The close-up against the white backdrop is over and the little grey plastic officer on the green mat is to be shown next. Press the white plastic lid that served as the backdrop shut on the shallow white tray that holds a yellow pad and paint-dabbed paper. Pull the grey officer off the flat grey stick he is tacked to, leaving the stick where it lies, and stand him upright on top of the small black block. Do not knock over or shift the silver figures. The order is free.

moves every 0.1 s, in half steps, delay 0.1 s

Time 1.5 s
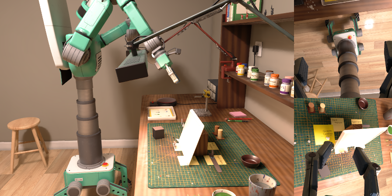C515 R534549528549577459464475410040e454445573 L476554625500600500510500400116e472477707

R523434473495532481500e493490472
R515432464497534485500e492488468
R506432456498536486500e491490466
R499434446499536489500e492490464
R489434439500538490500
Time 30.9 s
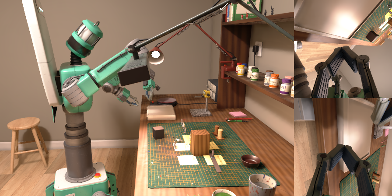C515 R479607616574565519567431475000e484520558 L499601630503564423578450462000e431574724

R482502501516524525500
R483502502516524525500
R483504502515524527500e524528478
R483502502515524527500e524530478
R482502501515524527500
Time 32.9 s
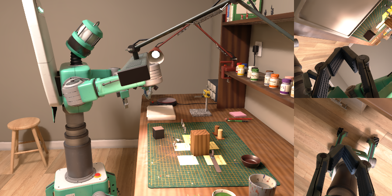C515 R460612621504595530527528408000e502548533 L497600631505562422579449465000e428574726

R485500503515522524500e509540472
R487500500513518520500e507538475
R490500500509512514500
hold
hold
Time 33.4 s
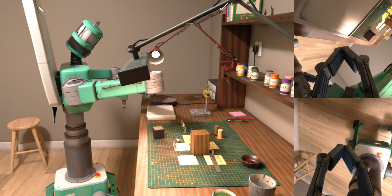C515 R457613622494592539506540408000e503554529 L497600631505562422579450465000e428574726

R498498499500500500500
hold
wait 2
B501499498
B503497491
B506494481
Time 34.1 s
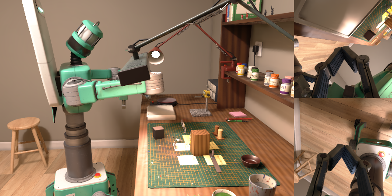C515 R458613622493592539505540408000e503555527 L498600631505562422579449464000e430574725

L499498494500500500500 B509490471
L500498493 B512487462
R499496494 B515484453
B517482444
B519480437
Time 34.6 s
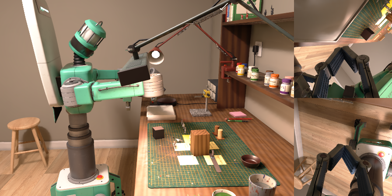C515 R469612608499592540493540409000e501555505 L510600611494562422573449454000e459574712

B521478431
B523476425
B524474421
L497498498500500500500 B524473419
B524473418
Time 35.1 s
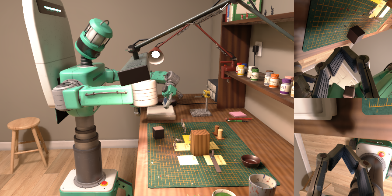C515 R486612576509592539469540414000e489555467 L526600568473562426558449437000e505574677

L497496498 B525473417
B525473418
R498498499 B524474420
B522476424
B521477429
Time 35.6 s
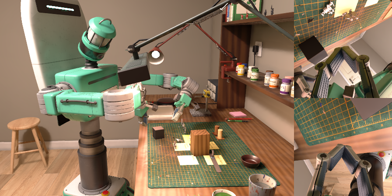C515 R493612536520592535445540427000e465555432 L530600517452562437537450422000e541574628

B519479435
B518481442
B515484450
B513487459
B510490468
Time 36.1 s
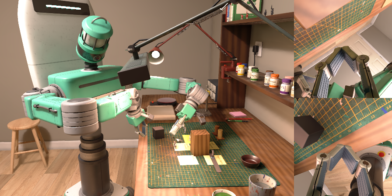C515 R491612507527591530430540440000e443555412 L522600480440562449519450416000e557574590

B507493478
B503497488
hold
hold
hold
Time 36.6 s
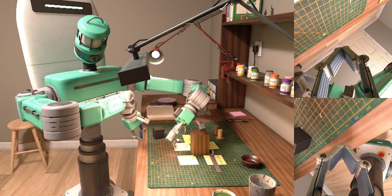C515 R489612499529591528427540445000e437555409 L519600471438562453514450415000e560574581

hold
hold
hold
R516500479507506500500 L508486503502506494535
R536504460516512502500 L520472507504514488500
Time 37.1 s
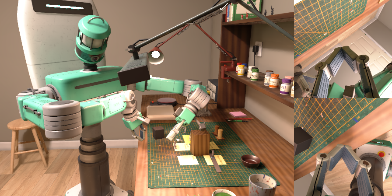C515 R490612500529591528427540445000e437555408 L520600472437562453514449415000e560574581

R553506437523518503500e454544462 L531460509505522484500
R560508428529522502500e452554463 L534456511507526480500
R567508423530524500500e455550470 L539452512509528479500
R571508424529524502500e466550482 L537454514507528478500
R576502430529524502500e483546492 L540454513507528478500
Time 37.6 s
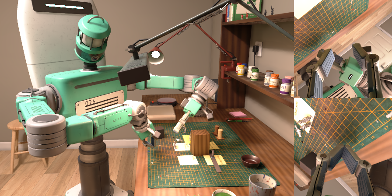C515 R506615482533584543418548469000e426567401 L529590474440574470488454412035e559563574

R579502437530524500500e493544500 L541458512508528476500
R581508446530524503500e508548509 L543476510510528477500
R589498453530524500500e519544517 L545476507507528478500
R592498462529524502500e537540528 L544488506507528478500
R596496467529524502500e542538534 L545494504508528476500
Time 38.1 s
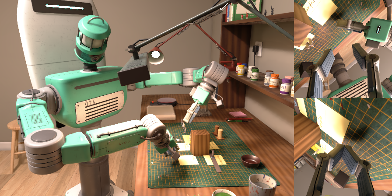C515 R528616467542571557413550501000e429578404 L541582477451586489457465416035e556553564

R601494477529524502500e556534545 L546504502510528477500
R603492483529524502500e560530553 L548512499509528479500
R601490487529524502500e564526561 L548520497507528478500e475482453
R594492489527522501500e563522566 L548526497507528475500e474478458
R574492492520518500500e555514560 L548526497507528475500e474486458
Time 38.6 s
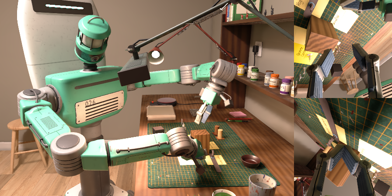C515 R555615460552556564415543532000e444585417 L554586476468595506432482429035e550547554

R554494496514514501500 L546530495507528478500
R528494499 L541540496507524480500
L531552496505518484500
L517566498503512490500
L506572499502506494500
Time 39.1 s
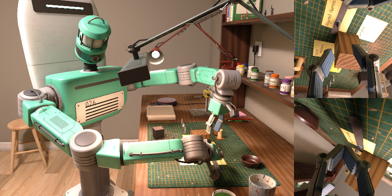C515 R565615459557551565418539542000e449585423 L565595475486598516417498444035e547548548

L499566502500502497500
L496548502
L496524502
R498496503501500498500
R497496500
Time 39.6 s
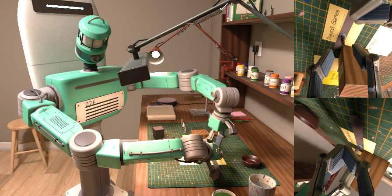C515 R565615459557551564418539542000e449586423 L565610475489598517416500446035e548555548

hold
hold
hold
R498494503
L498496503
hold
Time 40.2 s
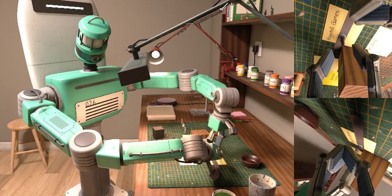C515 R565614459557550565418539542000e449586423 L565610475489598517416500446035e548555548

hold
hold
R498512503 L497508500
R498526503 L496520502
R499528502 L496528502
